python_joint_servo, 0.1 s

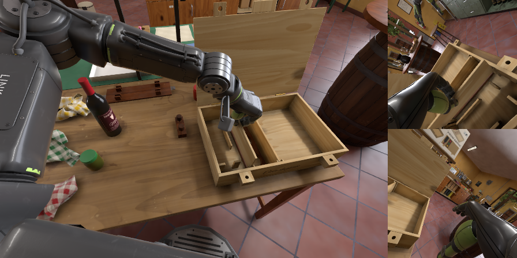R joints -29 63 57 124 76 -62 5, 404 -443 227, 41 4 -91, 90 11 41, 96, tips 15 -12 123, 21 106 124, 4 106 125, -13 107 122, -28 104 102. L joints 107 18 -109 105 83 -39 11, 446 -68 129, 22 8 -97, -20 98 4, 0, tips 14 -38 125, 19 -54 125, 5 -52 125, -13 -49 122, -28 -50 109. Torso joints 365. Base. Head 10 52. Camera 95 10 527, 61 11 -79, 17 -98 0
right.servo_j([-0.509, 1.097, 1.003, 2.166, 1.333, -1.085, 0.091])
right.gripper.move(0.096)
right.move_thumb(0.015, -0.012, 0.123)
right.move_index(0.021, 0.106, 0.124)
right.move_middle(0.004, 0.106, 0.125)
right.move_ring(-0.013, 0.107, 0.122)
right.move_little(-0.028, 0.104, 0.102)
left.servo_j([1.874, 0.313, -1.911, 1.824, 1.443, -0.687, 0.187])
left.gripper.move(0.000)
left.move_thumb(0.014, -0.038, 0.125)
left.move_index(0.019, -0.054, 0.125)
left.move_middle(0.005, -0.052, 0.125)
left.move_ring(-0.013, -0.049, 0.122)
left.move_little(-0.028, -0.050, 0.109)
torso.move(0.365)
base.move(0.000, 0.000, 0.000)
head.move(0.176, 0.908)

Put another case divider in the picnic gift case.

left.servo_j([1.866, 0.315, -1.917, 1.829, 1.424, -0.681, 0.198])
left.move_thumb(0.011, -0.072, 0.108)
left.move_index(0.020, -0.035, 0.116)
left.move_middle(0.005, -0.039, 0.118)
left.move_ring(-0.012, -0.045, 0.119)
